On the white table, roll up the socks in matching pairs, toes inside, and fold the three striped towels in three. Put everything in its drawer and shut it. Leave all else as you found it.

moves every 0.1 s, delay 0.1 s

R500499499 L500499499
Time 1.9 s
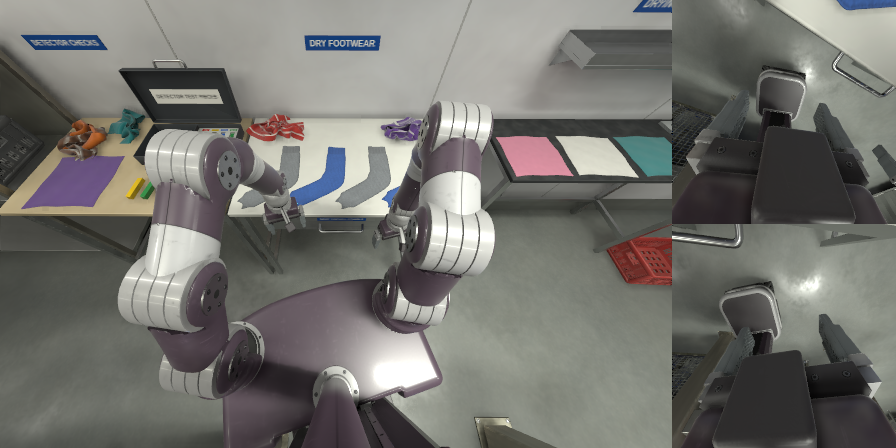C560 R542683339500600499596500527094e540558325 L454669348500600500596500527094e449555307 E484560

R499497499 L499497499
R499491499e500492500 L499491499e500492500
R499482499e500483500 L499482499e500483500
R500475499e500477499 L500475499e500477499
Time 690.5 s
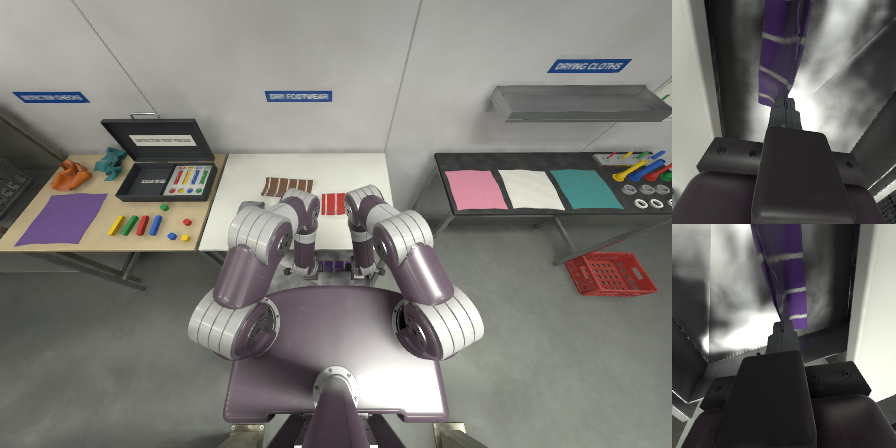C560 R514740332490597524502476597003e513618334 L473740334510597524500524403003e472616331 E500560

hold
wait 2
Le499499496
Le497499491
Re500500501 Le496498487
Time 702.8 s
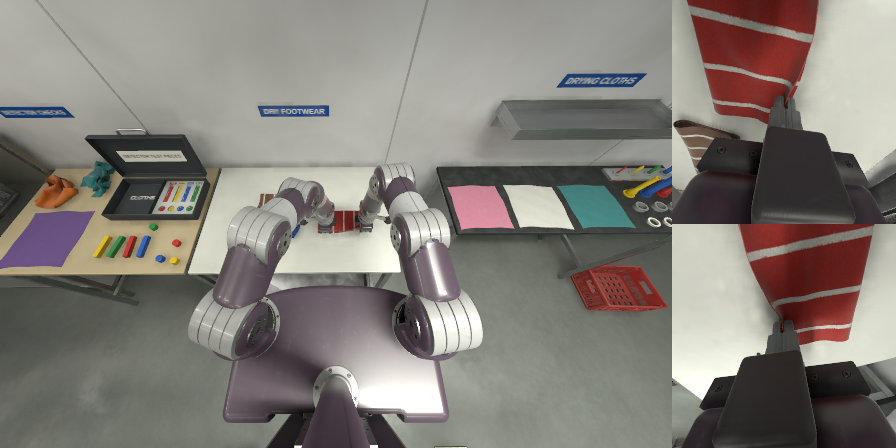C560 R527728377500599514500486599003e530606344 L484727377500599514500514401004e472611335 E500560

R500500500
L500502499500500500490
hold
L499503497
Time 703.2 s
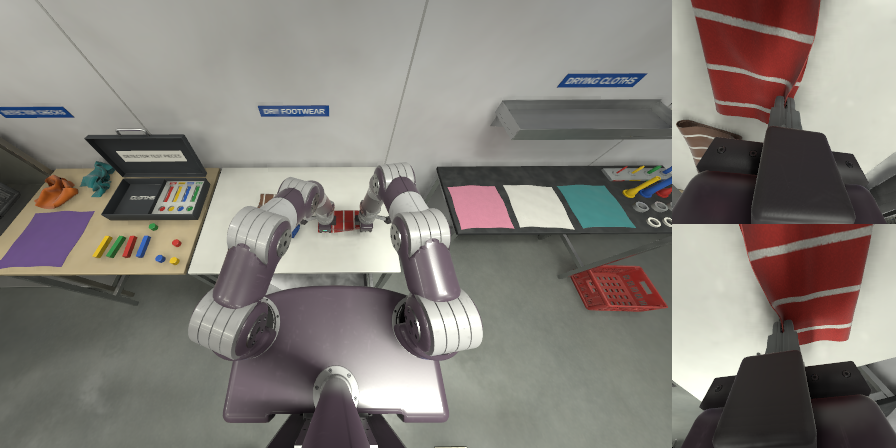C560 R527728377500599514500486599003e530606343 L484727378500599515500515401003e472611335 E500560

L499503497500500500510
L499502496499500500507
L499500496499500500510
L500495497
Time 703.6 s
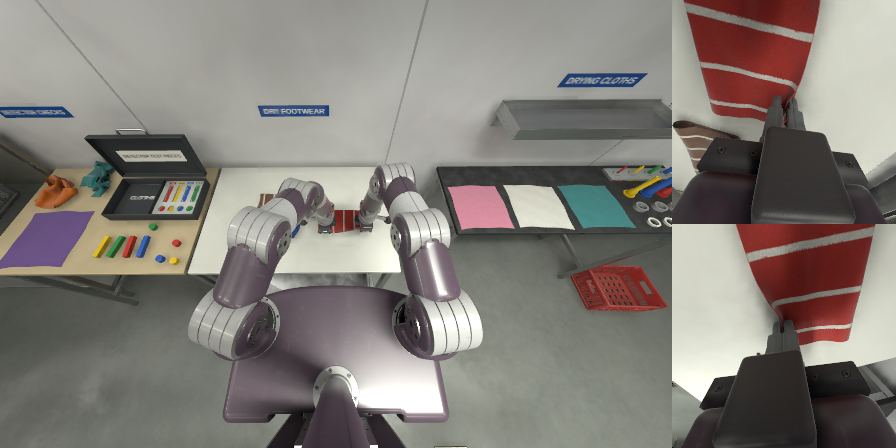C560 R527728377500599514500486599003e531606343 L484727376500599514500514401014e472611335 E500560

L500495496500500500517
L500495496
L500496496500500500513
L500496495
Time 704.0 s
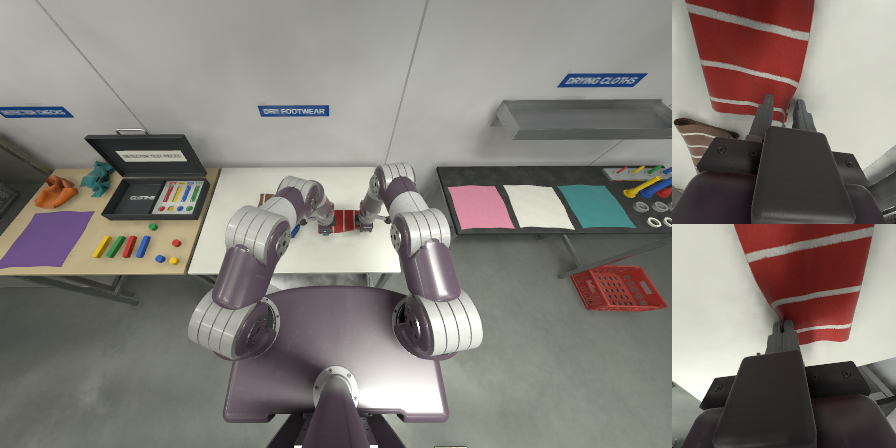C560 R527728377500599514500486599003e530606343 L484726375500599514500514401044e473609334 E500560

L500496495
hold
L500498498
hold
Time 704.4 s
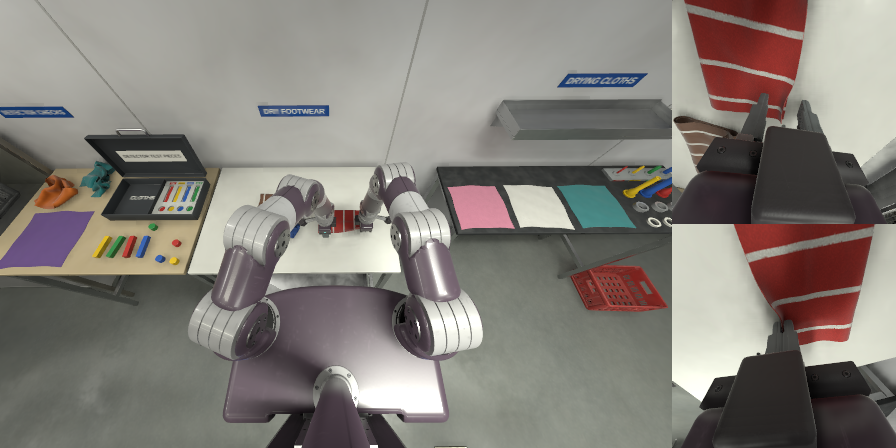C560 R527728377500599514500486599003e530606343 L484725374500599514500514401044e473607334 E500560

hold
L501502502499500500500
L502505503
L502506502499500500500
L500505500
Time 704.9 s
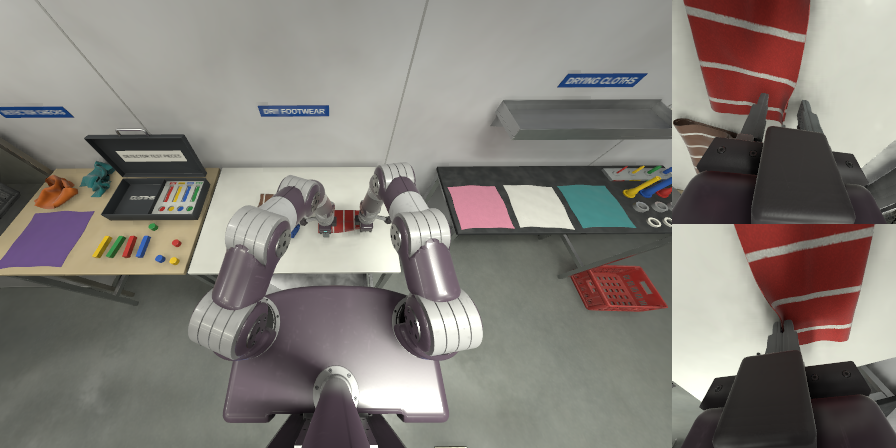C560 R527728377500599514500486599003e530606343 L485727375500599512500512401044e473610334 E500560

L500504500
L500503500
L500502499
hold
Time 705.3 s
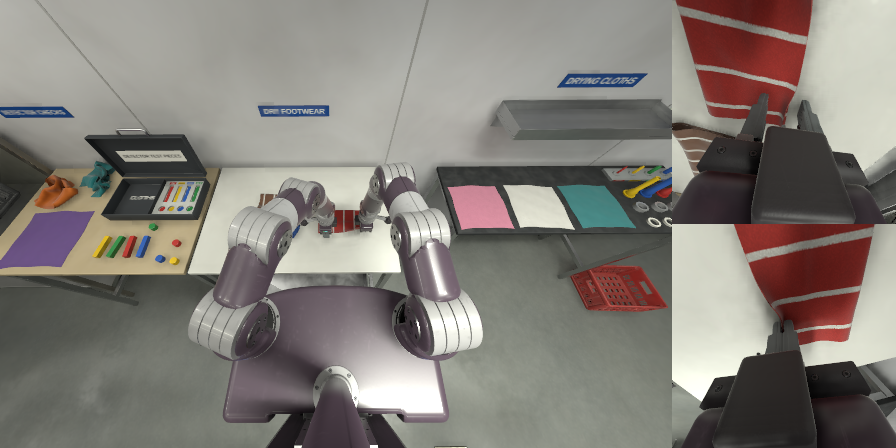C560 R527728377500599514500486599003e531606343 L485728376500599512499512401044e473611335 E500560

hold
L500502500498499500500
L500502499496499500500
L500502499496500500500
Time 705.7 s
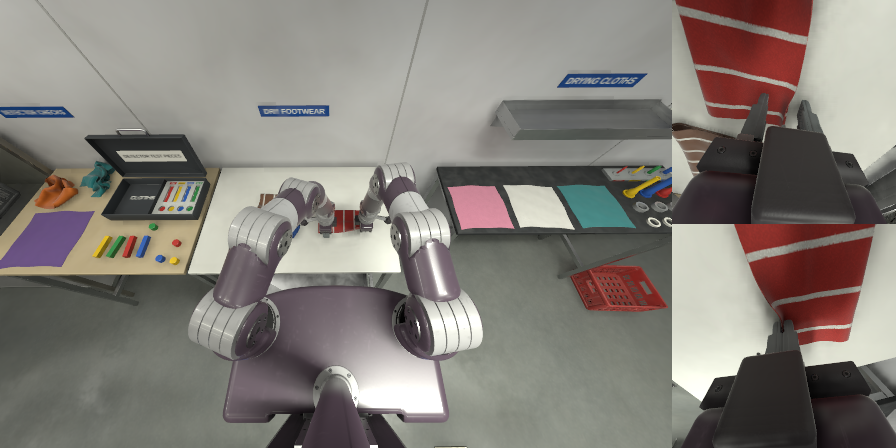C560 R527728377500599514500486599003e531606343 L485728376500600509500509400044e473612336 E500560

L500502499496500500500
hold
hold
hold
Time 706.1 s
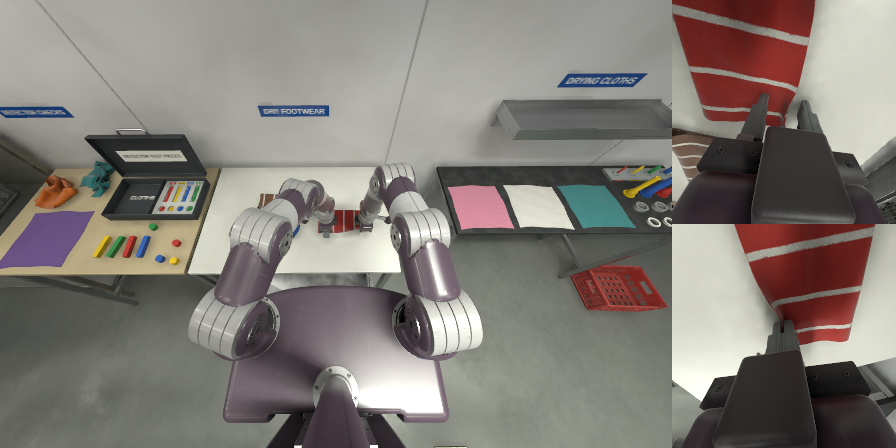C560 R527728377500599514500486599003e531606343 L485728376500600505500505400044e472613336 E500560

L500501500499500500494
L500500501498500500489
L499500502
L499501501499500500496
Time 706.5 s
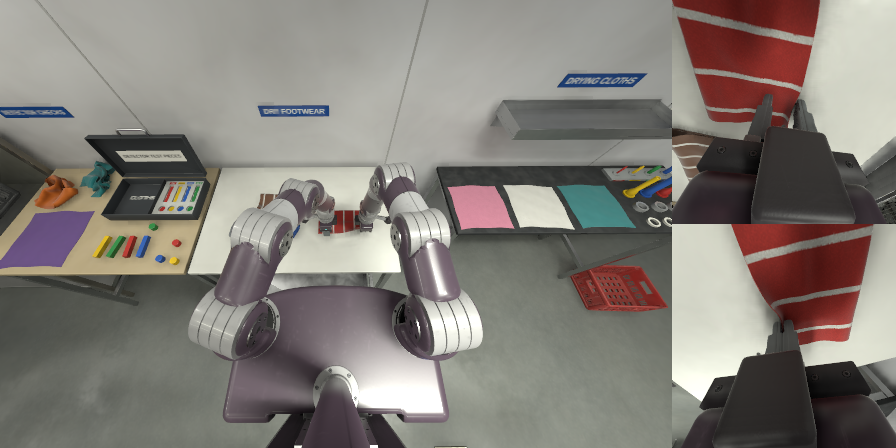C560 R527728377500599514500486599003e530606343 L485728376500600504500504400032e472614337 E500560

L500501501500500500500
L500501501501500500494
L500501502
L499501502501500500492
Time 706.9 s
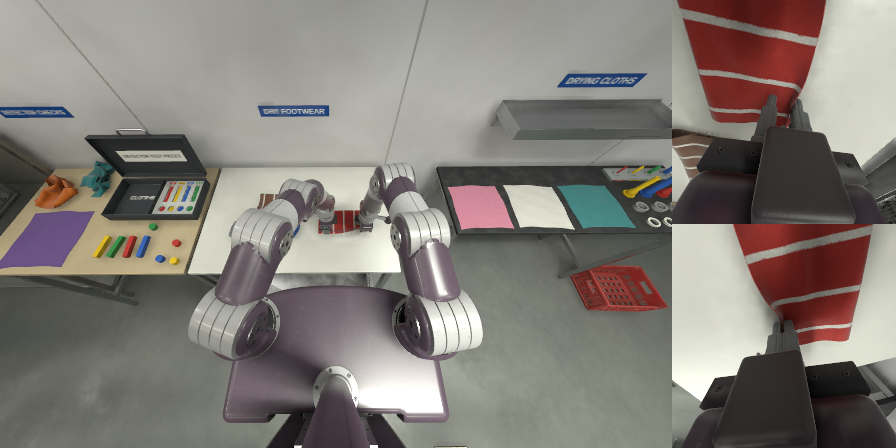C560 R527728377500599514500486599003e530606343 L485728377500600504500504400022e472614337 E500560

L499501502
L499500501502500500492
L500500502502500500492
L500501501502500500500
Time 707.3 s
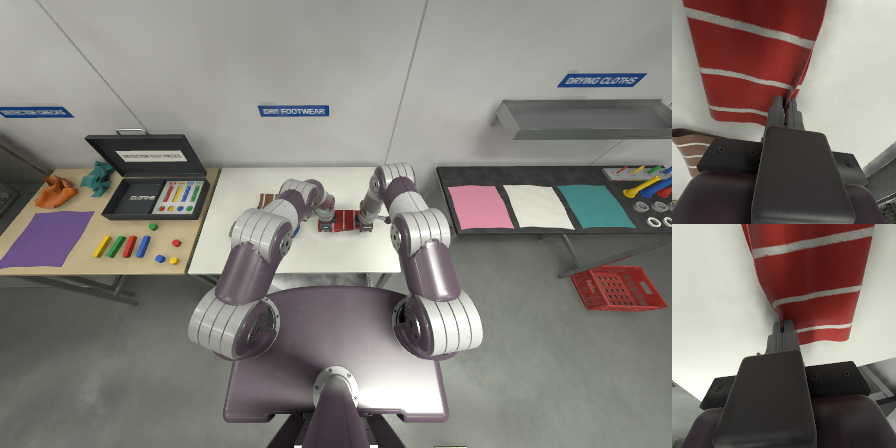C560 R527728377500599514500486599003e530606343 L485728378500600506500506400007e472614337 E500560

L499500501502500500500
L499500501502500500500
hold
hold
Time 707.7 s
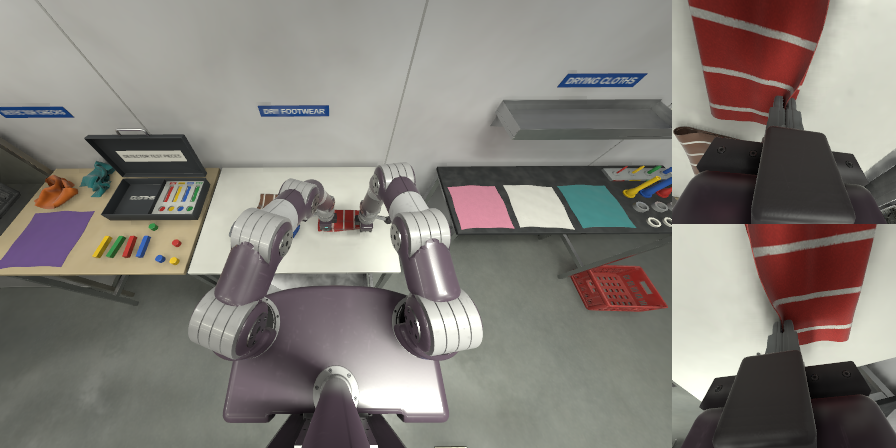C560 R527728377500599514500486599003e530606343 L485728379500600509500509400006e472614336 E500560

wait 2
R499498497 L498498497
R497496495 L497496494
R496496493 L496495492500500500495
R496497491 L496496491
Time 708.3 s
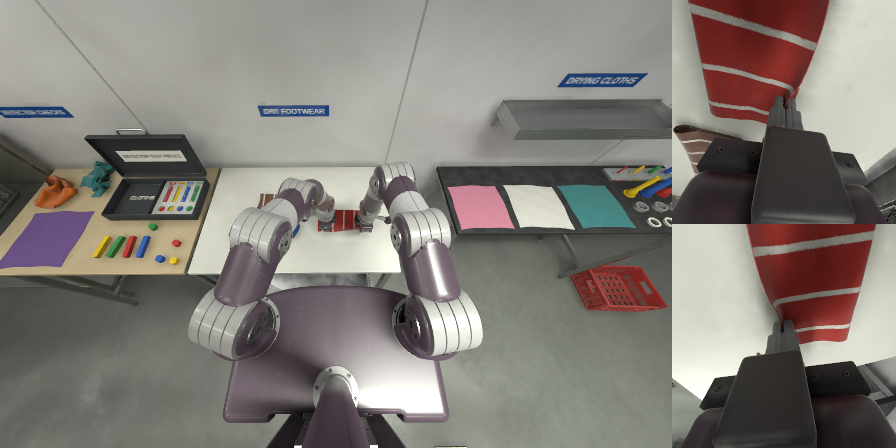C560 R526727376500599514500486599003e530605342 L484727378500600509500509400005e472611336 E500560

R495497491 L494498489500500500500
R494499490499501501500 L494499490501500499500
R493499490 L493499489
R493500489499500501500 L492500489501500499500
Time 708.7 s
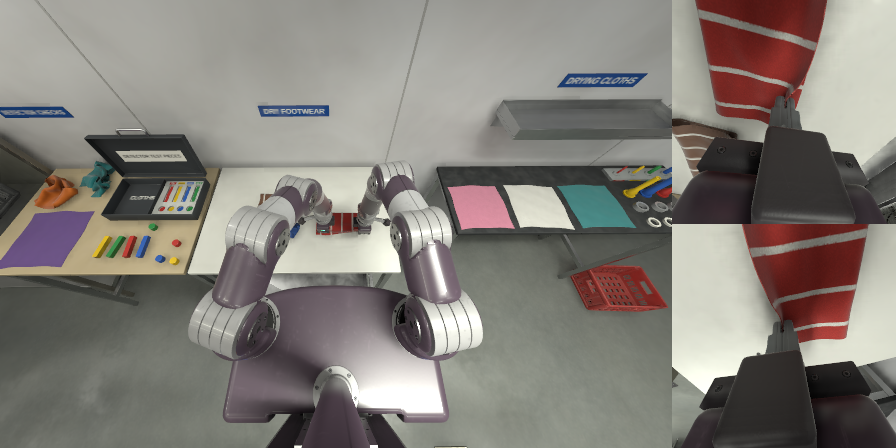C560 R524727372499599513501487599003e528603342 L482726374501599510500510401002e471608335 E500560

R492499488 L492500488
R491500486 L491500487501500499500
R490499485500500501500 L490499486501501499500
R490499485 L490499487
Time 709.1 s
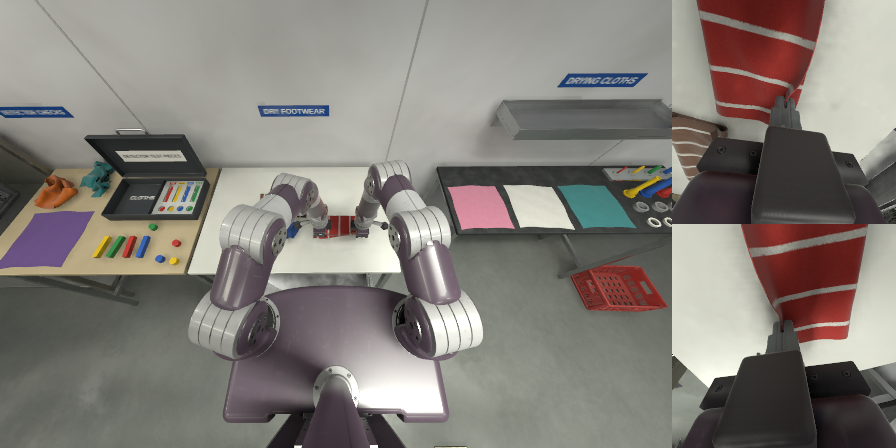C560 R521727368498599513500487599003e525602340 L478726369502599511500511401002e468606334 E500560

R494500489499500501500 L494500492500500499500
hold
L500500499
R500499499
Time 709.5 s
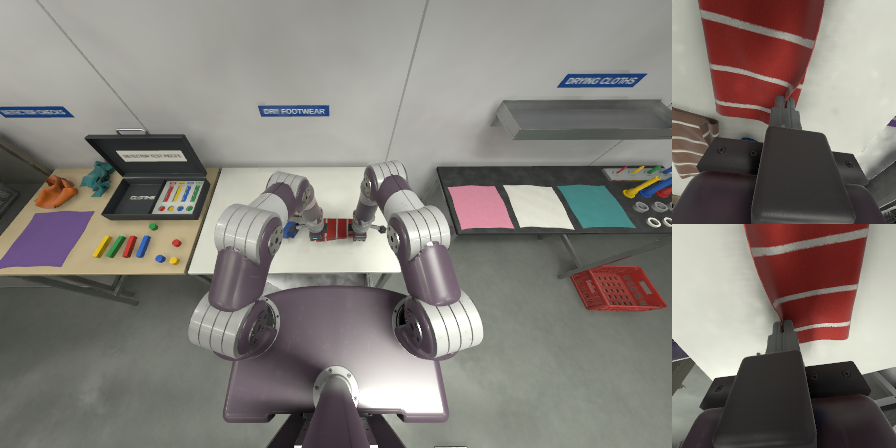C560 R519727365497599512501488599003e524602341 L476726367503599512500512401002e467605335 E500560

hold
hold
hold
B499500500
B492501500
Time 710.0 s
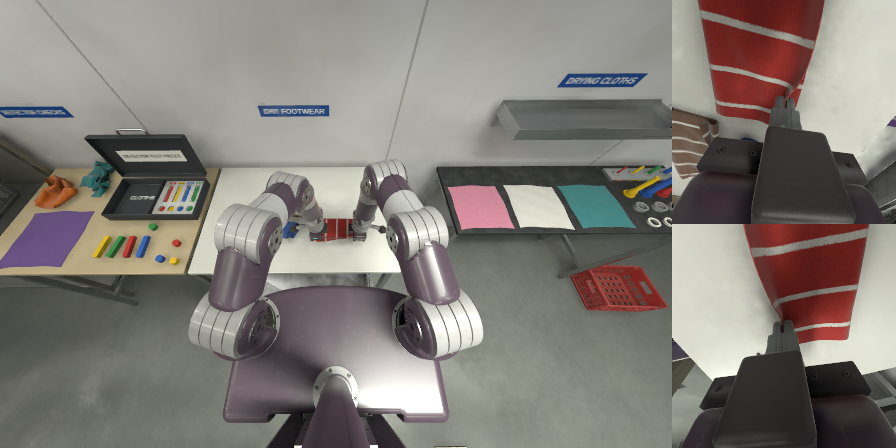C560 R519726365497599512501488599003e524602341 L476726367503599512500512401002e467605334 E500560

B478503500
B463505500
B451506500
B444507500
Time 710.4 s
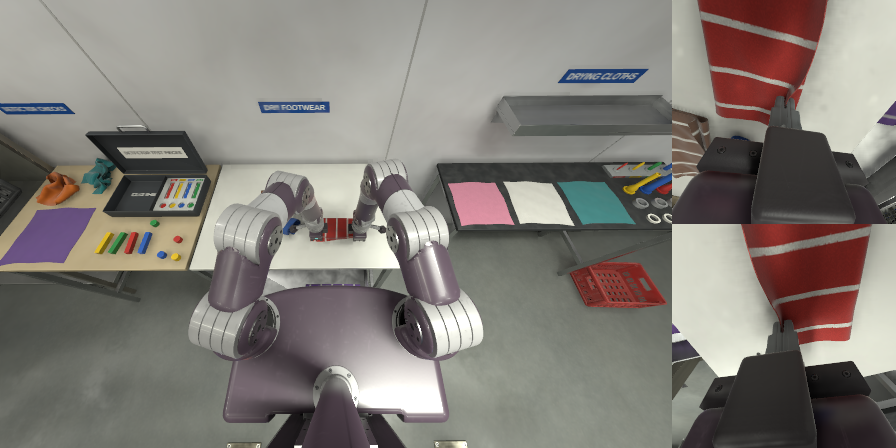C560 R519727364497599512501488599003e524601338 L476726365503599512500512401002e467604332 E500560

B442508500
B447507500
B457506500
B471504500
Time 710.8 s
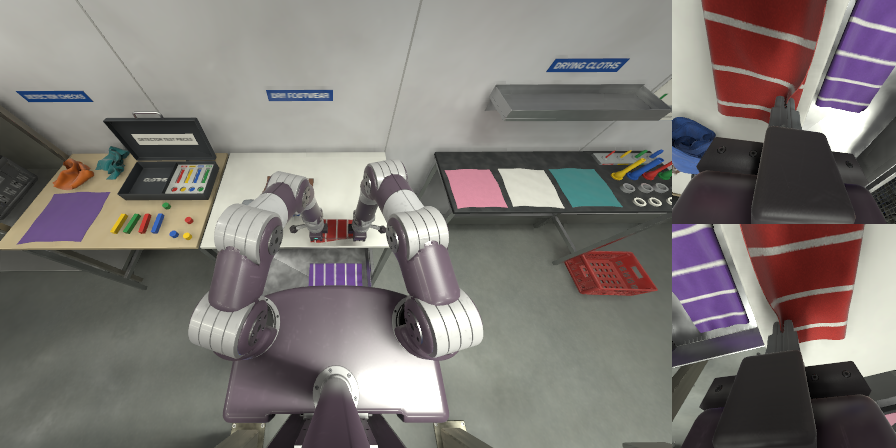C559 R519726366497599513501487599003e524602341 L476726368504599512500512401002e467605335 E500560

B486502500
hold
hold
hold
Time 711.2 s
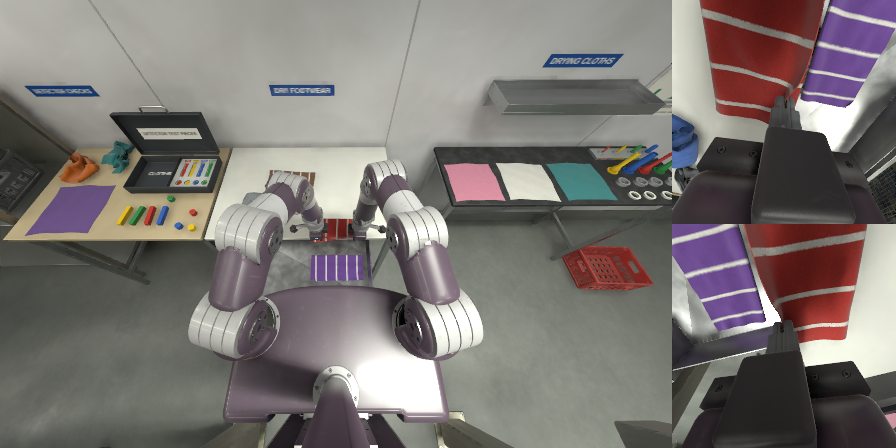C560 R519726366497599512501488599003e524602342 L476726367503599512500512401002e467605335 E500560

hold
hold
R500500497
hold
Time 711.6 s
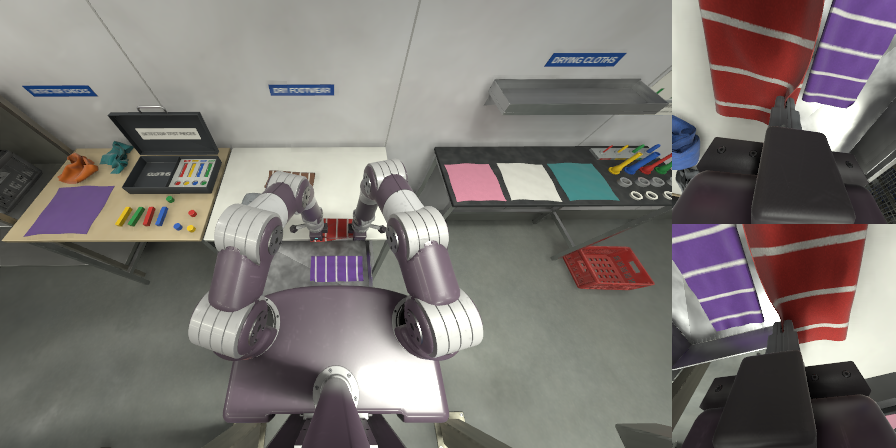C560 R519726365497599512501488599003e524602341 L476726367503599512500512401002e467605335 E500560

hold
hold
hold
R500499494 L500499494
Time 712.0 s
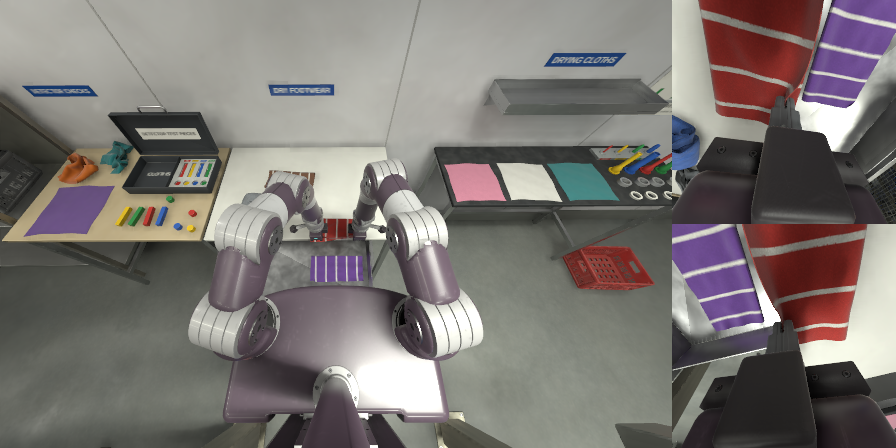C560 R519726365497599512501488599003e524602341 L476726367503599512500512401002e467605335 E500560

R500499490 L500499490
R500499490 L500499490
R500499492 L500498493500500500510
Re501503489 L500498496
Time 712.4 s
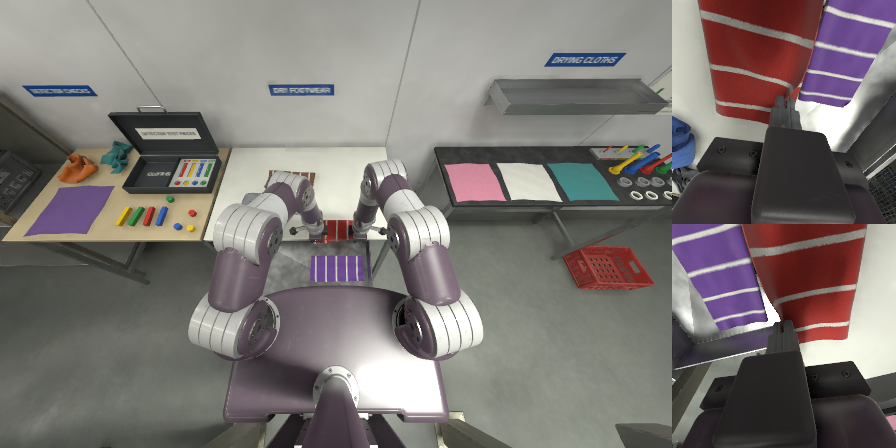C560 R519726362497599512501488599003e524601340 L476726364503599512500512401005e468604334 E500560

R499500497 L500498498500500500512
Re500502493 L500498498
L500498498500500500513
L500499496501500500500
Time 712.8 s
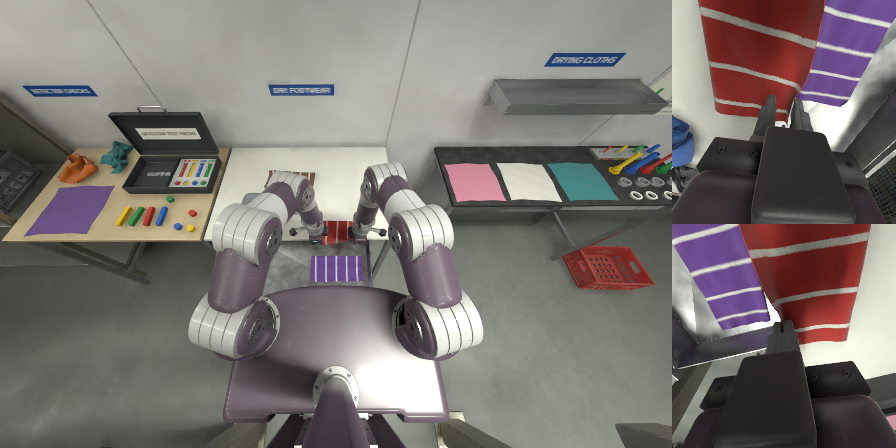C560 R519726362497599512501488599003e524602338 L476726363503599512500512401037e468603333 E500560

L501500494502500500513
L501500493503500499500
L501500494503500499500
L500501496505500498500
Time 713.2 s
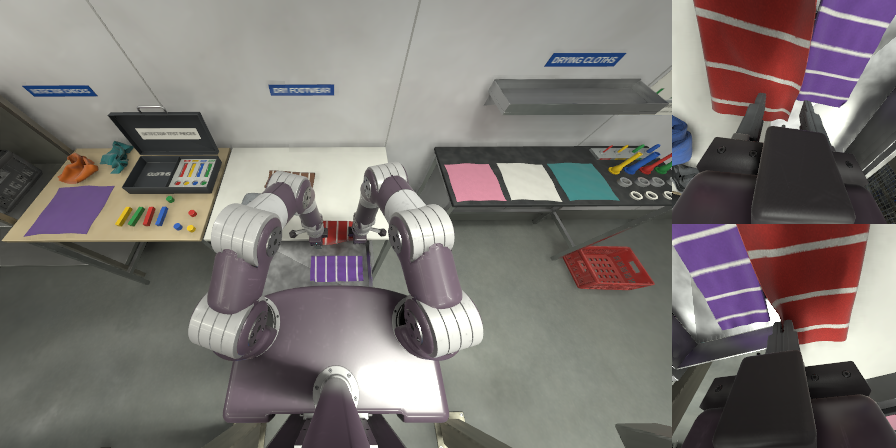C560 R519726362497599512501488599003e524602338 L476726361504599515500515401050e468603332 E500560

R500499499 L500503498508500498500
L500504499510500498500
L500505500510500497497
L500507500510500497500
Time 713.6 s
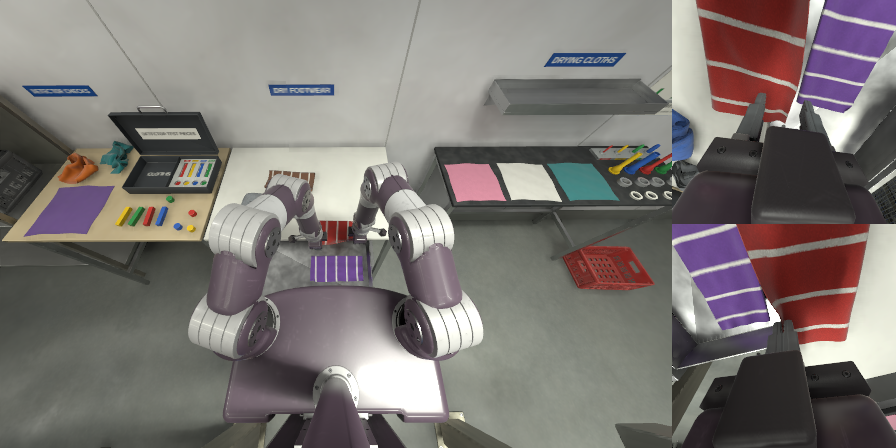C560 R519726362497599512501488599003e524602338 L476727361507596526501526403050e468605330 E500560

L501507500510500497500
L501504500
L500501499
hold
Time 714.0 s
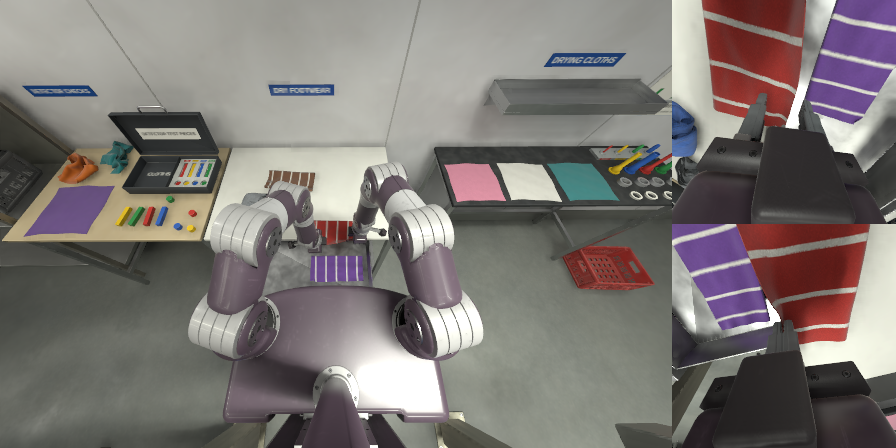C560 R519726362497599512501488599003e524602339 L477730361510593536502536407047e468608330 E500560

L500500499500500500500
hold
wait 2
L500500501503500499494
L500500503506500498487
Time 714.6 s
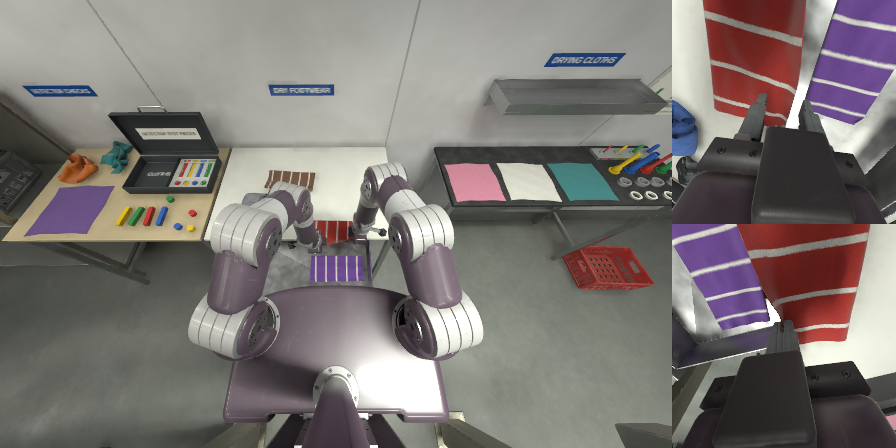C560 R519726362497599512501488599003e524602338 L476730362511592538502538407042e467608329 E500560

L500500503508500498500
L500501502507500498491
L500500502502500499500
L499500501497500500493
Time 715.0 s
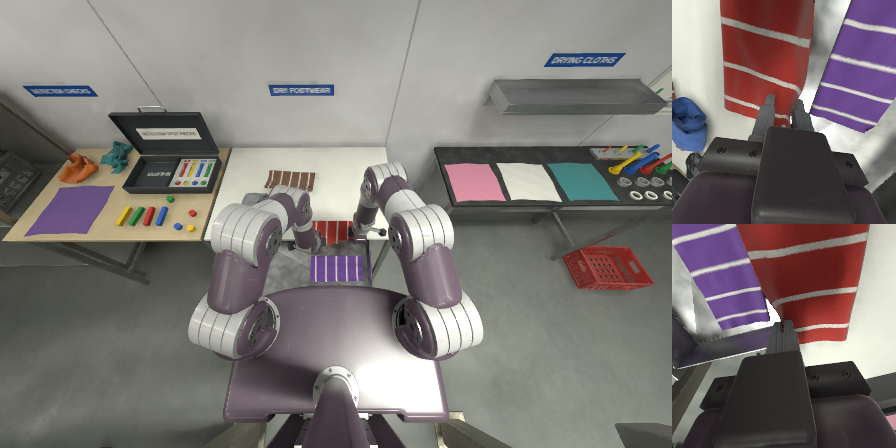C560 R519726362497599512501488599003e524602339 L477729364513588546503546411026e467610329 E500560

L499499502494500501500
L499499503493500502496
L499498503491500502500
L500498502489500503495
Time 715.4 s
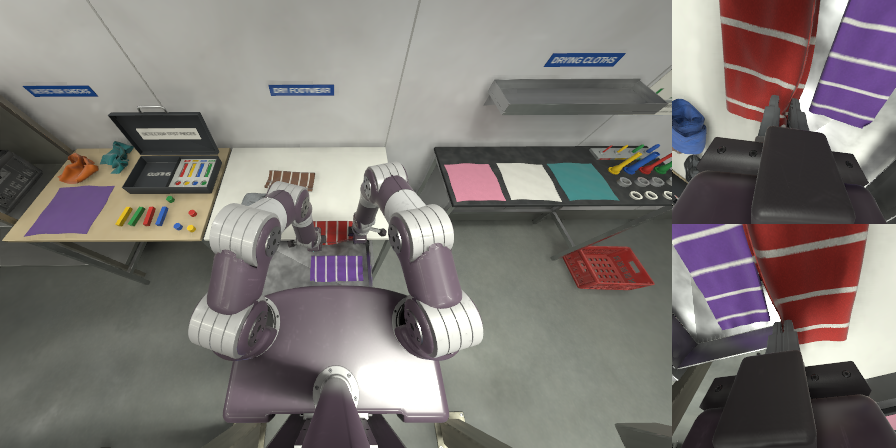C560 R519726362497599512501488599003e524602339 L476728365511592537502537407016e467607330 E500560

L500497502488500503500
L500497502489500503496
L499497502492500503500e502498508
L500497501494500502500
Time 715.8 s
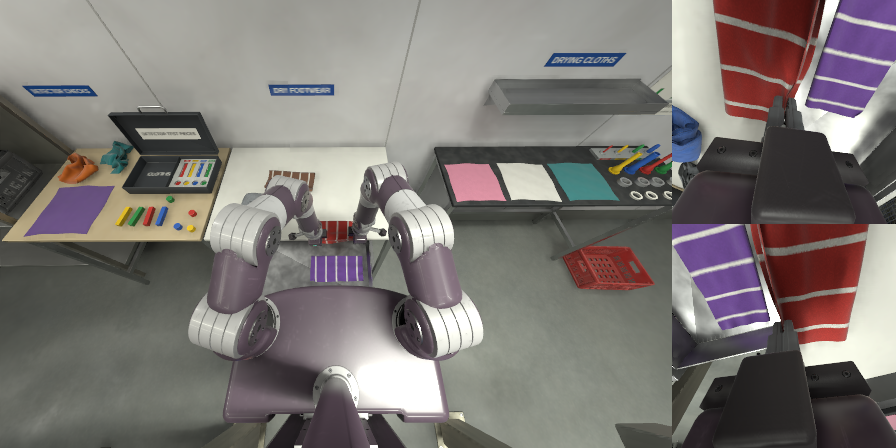C560 R519726362497599512501488599003e524602338 L476727366507597523500523403007e467605333 E500560

L500497501496500501500
L500498501497500501500
hold
hold
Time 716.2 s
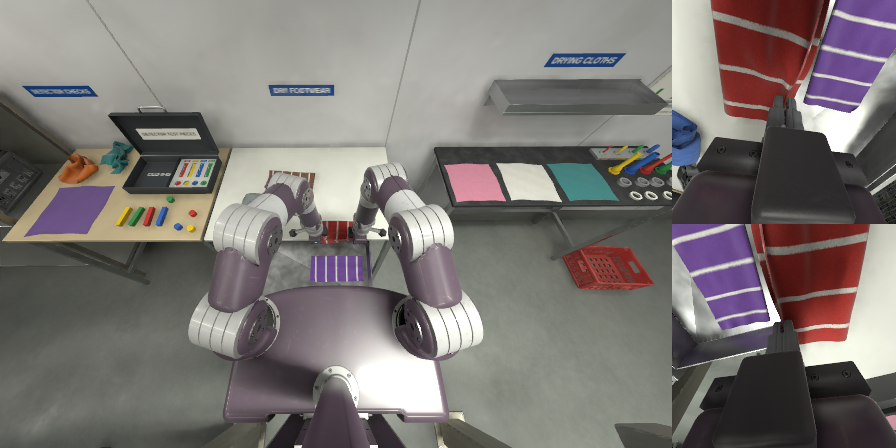C560 R519727362497599512501488599003e524602338 L476727366505598518500518402006e467605334 E500560

hold
L500498496
L500498493500500500507
L500498494502500499500
L500498495505500499513e498500492
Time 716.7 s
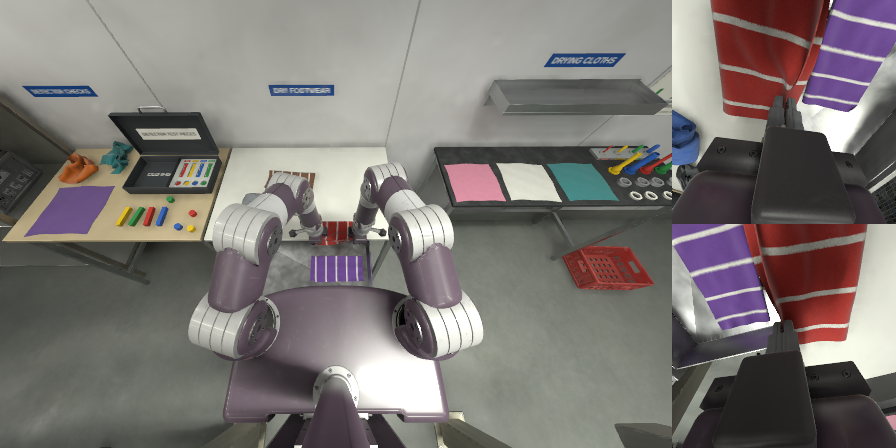C560 R519727362497599512501488599003e524602338 L476727365506598519500519402013e468604333 E500560

L500497496506500498500
L500497497506500498505
L500497495508500498500
L500497492511500498505
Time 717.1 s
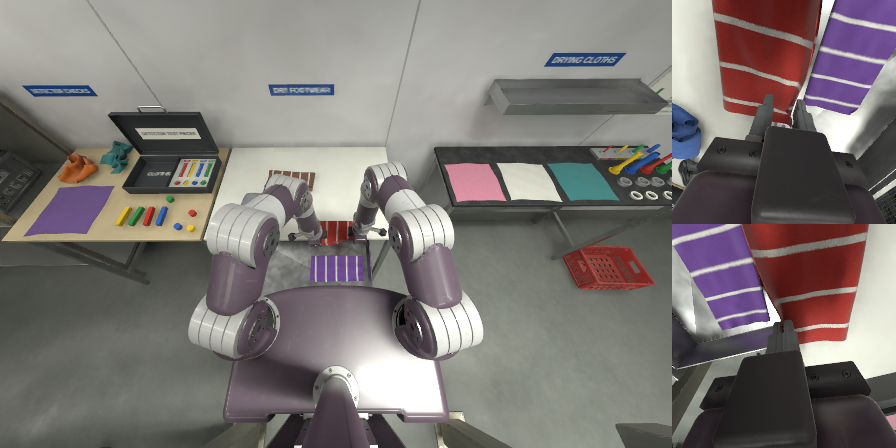C560 R519726362497599512501488599003e524601338 L476726364508596527501527404031e467603330 E500560

L500497490512500497500
L500497488512500497504
L500498488512500497500
L500499490513499498504
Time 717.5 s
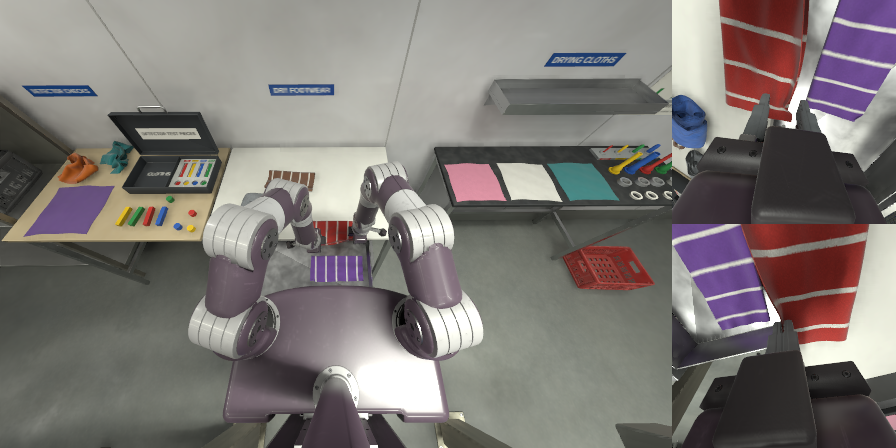C560 R519726362497599512501488599003e524601338 L476724359512590543502543410040e468605327 E500560

L500500493513499498500
L500501495514499499504
L501502496514500499500
L500503495514500499504
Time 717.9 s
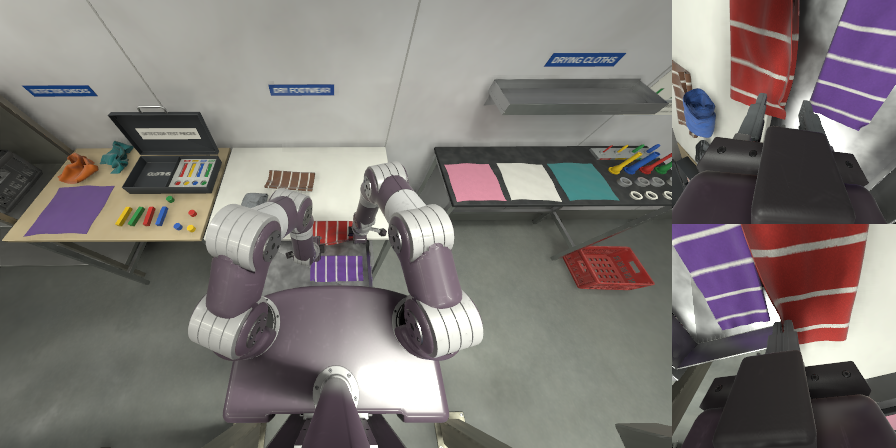C560 R519726362497599512501488599003e524601338 L476725357513579560504560420048e470611323 E500560

L500503496514499499500
L500504496514499499503
L500504497514499499500
L500504498514499499503
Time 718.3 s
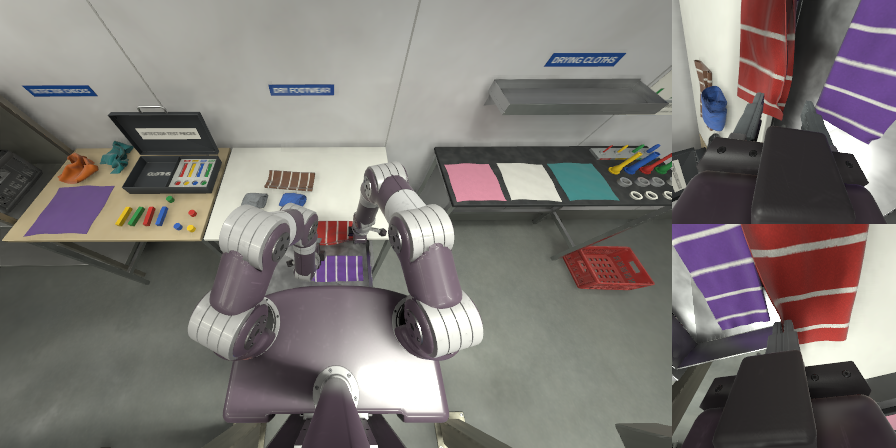C560 R519726362497599512501488599003e524601339 L476727356513566574506574433055e472622319 E500560

L500504499514499500500
L499503500515499500500
L500503500515499500500
L500503501515498500504
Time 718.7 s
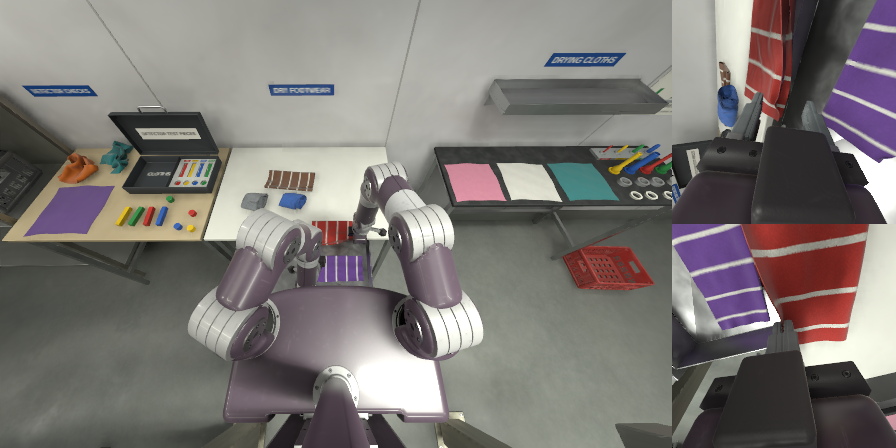C560 R519726362497599512501488599003e524601339 L476728356512549586507586450058e474634313 E500560

L500503503516498501500
L500503503515498501500
L500501501509499500500
Le502508503
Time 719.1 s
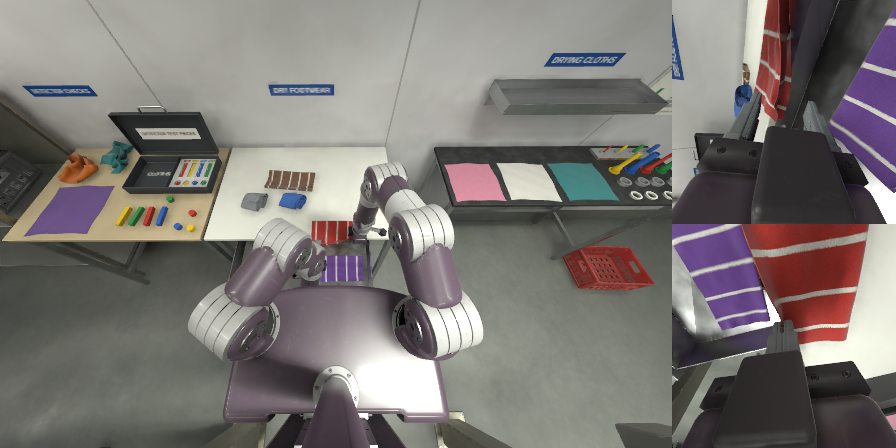C560 R519726362497599512501488599003e524601339 L476730358510530595507595470062e475645308 E500560

L500500500501500500500
L500501502505499500503
L500502504511499500500
L500501502509499501500
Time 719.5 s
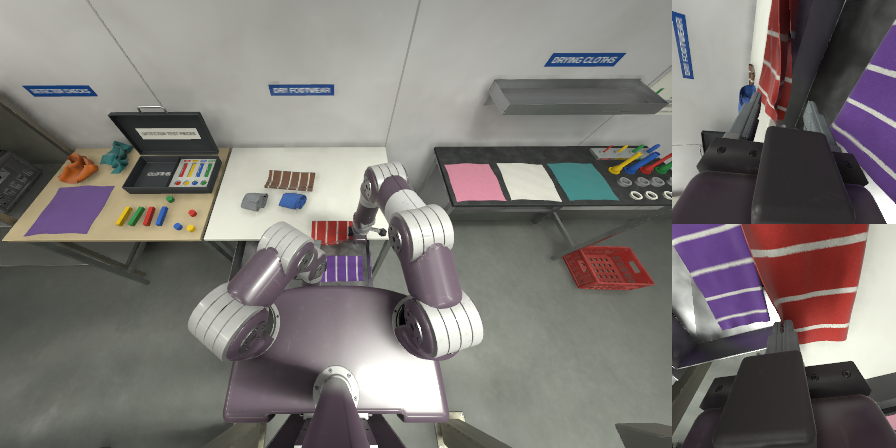C560 R519726362497599512501488599003e524601339 L476730359509524597508597475065e475650306 E500560

L499500499
L499500499500500500500
hold
hold
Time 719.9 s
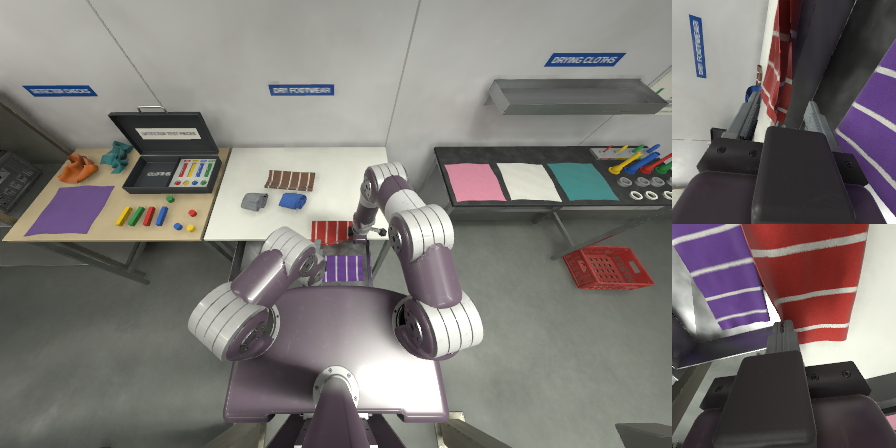C560 R519726362497599512501488599003e524601339 L476730360508518598508598481065e474652306 E500560

hold
hold
L501499505500500500497
L501499510500500501495
L500499512
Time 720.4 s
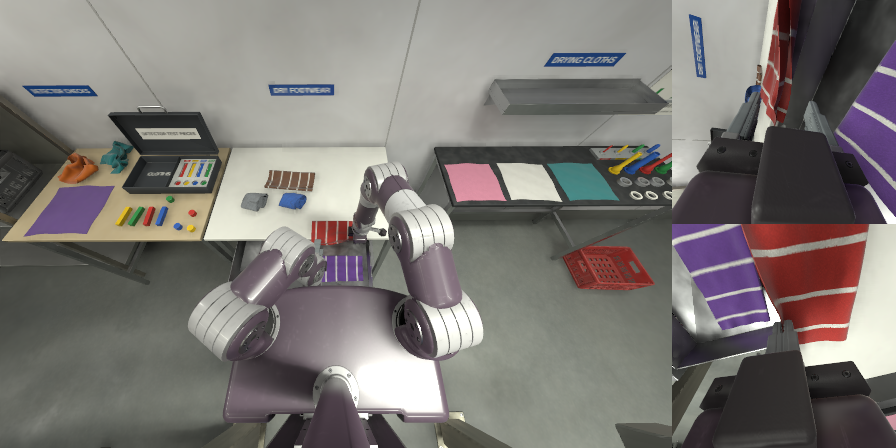C560 R519726362497599512501488599003e524601339 L476730361509518598507598481060e474651307 E500560

L500499510
L500499507
L500498504501500500488
hold
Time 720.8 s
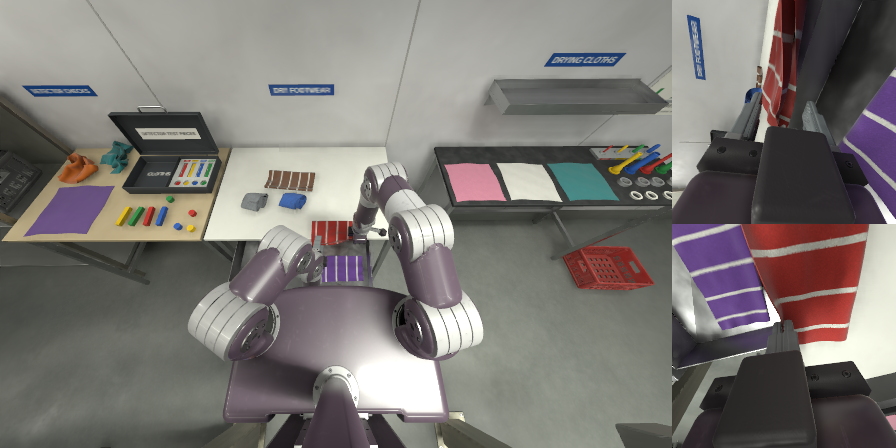C560 R519726362497599512501488599003e524601338 L476730365508518598507598481048e472651309 E500560

L500498499500500500490
L500498498
L500497498500500500490
L500497498
